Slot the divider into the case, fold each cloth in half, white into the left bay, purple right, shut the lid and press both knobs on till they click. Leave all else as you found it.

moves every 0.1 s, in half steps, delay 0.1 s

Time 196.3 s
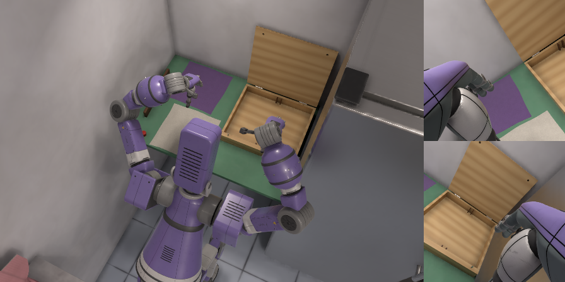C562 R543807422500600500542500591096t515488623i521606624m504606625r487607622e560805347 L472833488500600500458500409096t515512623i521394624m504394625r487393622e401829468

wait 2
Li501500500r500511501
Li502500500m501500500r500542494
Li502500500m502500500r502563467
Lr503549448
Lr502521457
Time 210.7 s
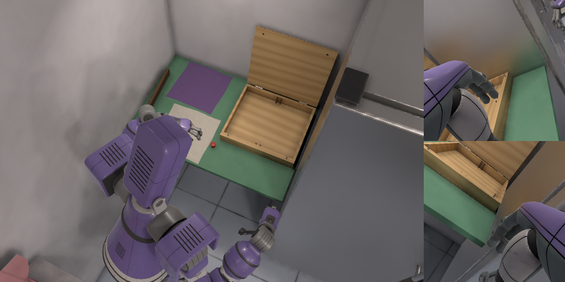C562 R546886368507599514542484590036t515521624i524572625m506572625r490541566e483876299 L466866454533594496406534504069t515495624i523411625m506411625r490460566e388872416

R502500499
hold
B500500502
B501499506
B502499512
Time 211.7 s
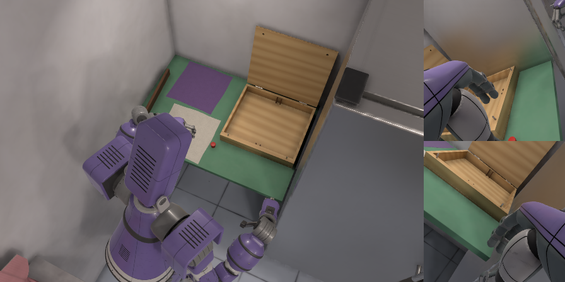C562 R545886380505599515532484593036t515521624i524572625m506572625r490541566e490876305 L457865457534594500406534494069t515495624i523411625m506411625r490460566e383872411

B505495550
B506494557
B507494562
B508494566
B509494571
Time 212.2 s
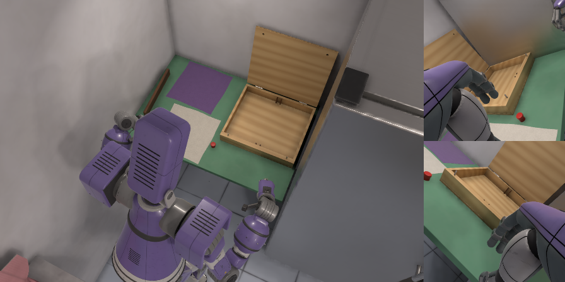C562 R541886403502599516511484598036t515521624i524572625m506572625r490541566e503876318 L439865459533594507409534475069t515495624i523411625m506411625r490460566e376872399

B509493574
B509493578
B509493582
B510493583
B510492585
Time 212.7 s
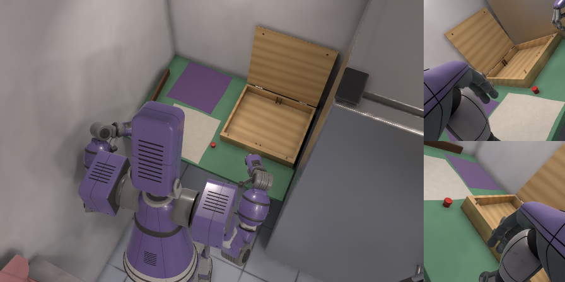C562 R528886431497599515483484597036t515521624i524572625m506572625r490541566e515876339 L413865456530594516420534450069t515495624i523411625m506411625r490460566e371872381

B511492587
B510492588
B511492590
B510492588
B511492588
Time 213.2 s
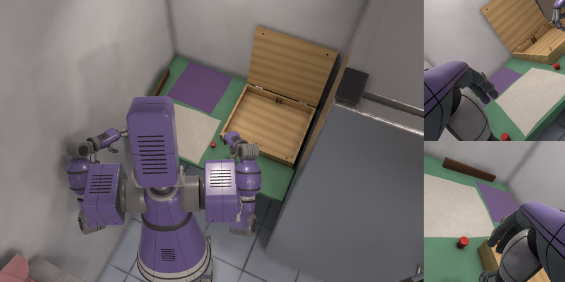C562 R504886458492599514453484587036t515521624i524572625m506572625r490541566e521876366 L387865445523594525440534427069t515495624i523411625m506411625r490460566e371872360

B510492586
B510493585
B510493581
B510493580
B509493576
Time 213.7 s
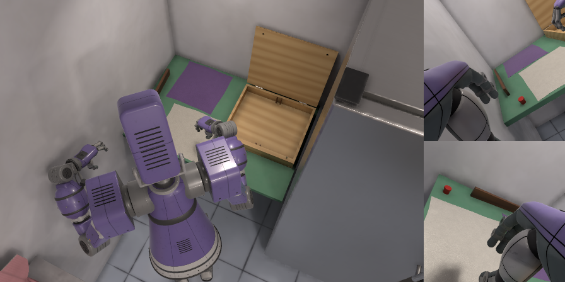C562 R475886474489599511429484569036t515521624i524572625m506572625r490541566e519876392 L367865427515594530465534413069t515495624i523411625m506411625r490460566e377872341

B508493573
B508494570
B507494564
B507495558
B506495553
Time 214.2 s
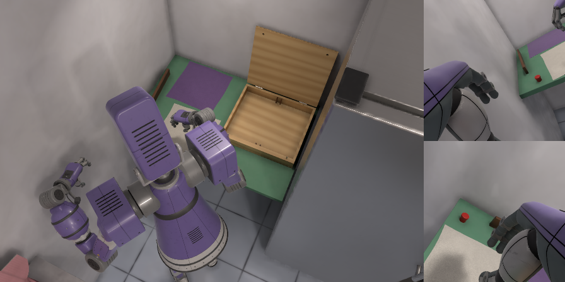C562 R448886481486599508415484550036t515521624i524572625m506572625r490541566e511876412 L356866409507594533487534407069t515495624i523411625m506411625r490460566e386872328

B506495548
B505496541
B504497536
B503497530
B502498523
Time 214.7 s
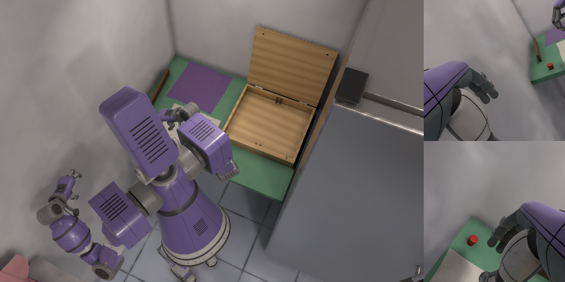C562 R432886481485599506408484537036t515521624i524572625m506572625r490541566e504876422 L351866397502594534501534406069t515495624i523411625m506411625r490460566e393872321

B502498516
B501499510
hold
hold
hold
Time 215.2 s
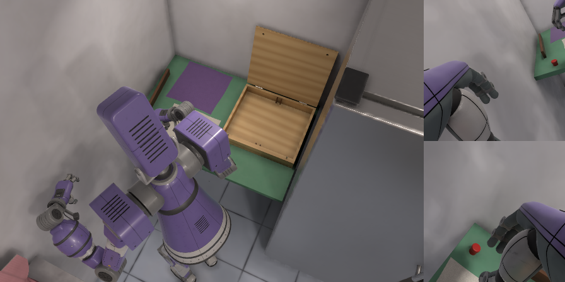C562 R429886481485599505407484534036t515521624i524572625m506572625r490541566e503876425 L350866394501594534504534406069t515495624i523411625m506411625r490460566e395872320

hold
hold
R493506530
R488512562
R484518589
R482520602
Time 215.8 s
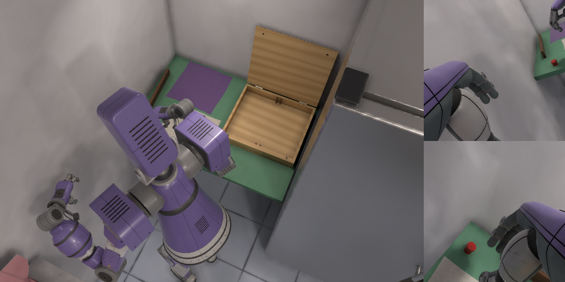C562 R427887489485599505407484534036t515521624i524572625m506572625r490541566e500875433 L350865394501594534504534406069t515495624i523411625m506411625r490460566e395872320

R479522608501502502500
R479522611e455478570
R479522611e452474569
R479522611
R479522611502502499500
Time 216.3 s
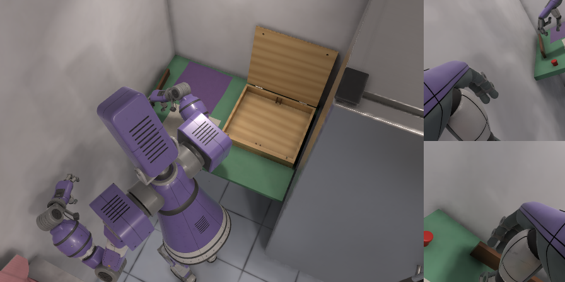C562 R422893517485599505407484534036t515521624i524572625m506572625r490541566e489868452 L350866394501594534504534406069t515495624i523411625m506411625r490460566e395872320

R477522612
R479520604
R483518592
R486514574503502501500
R488512555
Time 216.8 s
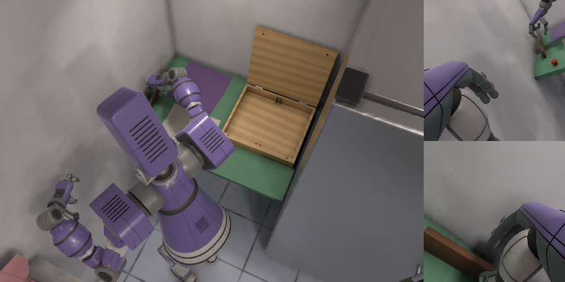C562 R417898544485599505408484535036t515521624i524572625m506572625r490541566e476853470 L350866394501594534504534406069t515495624i523411625m506411625r490460566e395872320

R493506530
hold
R499500503
Rm500501500
hold
